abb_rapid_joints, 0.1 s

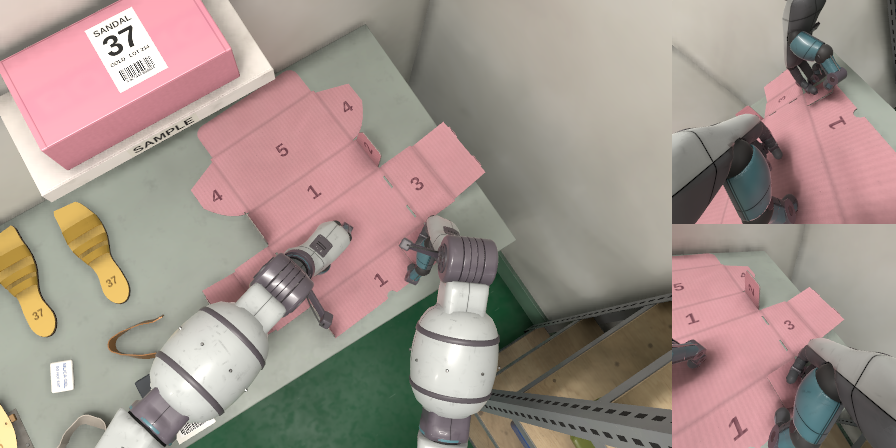R joints 16 20 36 90 17 -92 21, 507 -629 20, -9 42 -90, 60 -70 -39, 26, tips 24 26 133, 25 91 135, 8 54 93. L joints 66 -20 -92 46 52 -39 6, 611 -474 18, 12 3 -99, -39 92 -2, 40, tips 20 -17 148, 21 -101 150, 9 -55 93. Torso joints 569. Base. Camera 392 -375 1245, 21 -12 -97, -49 -87 0
T_ROB_R: MoveAbsJ [15.6,20.3,36.1,89.6,16.9,-92.4,20.7], vmax, fine, tool0;
T_ROB_R: g_MoveTo 26.4;
T_ROB_R: Set_thumb [23.9,25.7,133.3];
T_ROB_R: Set_index [24.6,90.8,135.0];
T_ROB_R: Set_middle [8.4,54.2,93.4];
T_ROB_L: MoveAbsJ [66.0,-19.5,-92.1,45.9,51.8,-39.1,6.1], vmax, fine, tool0;
T_ROB_L: g_MoveTo 40.1;
T_ROB_L: Set_thumb [20.1,-17.3,147.6];
T_ROB_L: Set_index [21.2,-100.9,149.8];
T_ROB_L: Set_middle [8.6,-54.7,92.7];
Set_torso [569.1];
Set_base [0.0,0.0,0.0];

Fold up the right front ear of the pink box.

T_ROB_R: MoveAbsJ [15.3,21.3,34.6,92.4,13.7,-90.9,21.4], vmax, fine, tool0;
T_ROB_R: g_MoveTo 27.2;
T_ROB_R: Set_thumb [24.7,25.1,132.9];
T_ROB_R: Set_index [24.3,92.9,135.8];
T_ROB_R: Set_middle [8.4,54.3,92.8];
T_ROB_L: MoveAbsJ [65.0,-19.7,-92.5,43.9,51.3,-36.4,5.1], vmax, fine, tool0;
T_ROB_L: g_MoveTo 41.7;
T_ROB_L: Set_thumb [19.1,-15.4,148.6];
T_ROB_L: Set_index [21.7,-99.3,150.4];
T_ROB_L: Set_middle [7.8,-54.7,92.8];
Set_torso [567.4];
